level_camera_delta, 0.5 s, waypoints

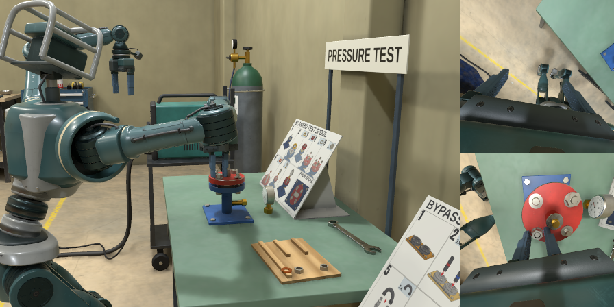R -35 349 1357, 0 100 1, 93 0 36, 27. L -405 121 1711, 0 100 0, 65 0 -76, 110. Base. Camera 499, 0 21 98, 100 0 0

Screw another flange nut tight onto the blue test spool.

R500500500500442500500 B500500500
